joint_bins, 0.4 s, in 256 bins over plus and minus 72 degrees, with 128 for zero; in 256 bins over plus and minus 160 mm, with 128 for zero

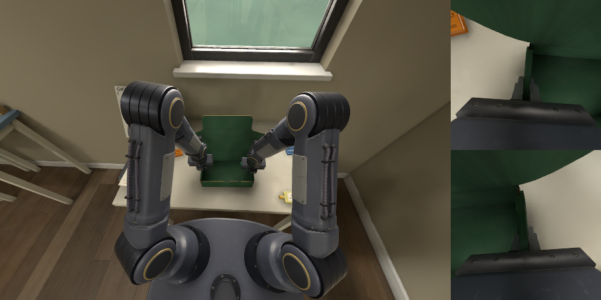R joints -24 52 -15 112 -47 14 57, 452 -103 20, 20 0 -98, 5 -100 1, 9. L joints -31 49 -29 117 -5 10 18, 442 142 43, 21 0 -98, 5 -100 1, 9. Torso joints 526. Base. Head 3 54. Camera 46 4 750, 58 4 -81, 6 -100 0

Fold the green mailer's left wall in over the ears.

128 128 128 128 128 128 128 14 131 135 130 126 129 122 128 15 128 128 128 128 128 128
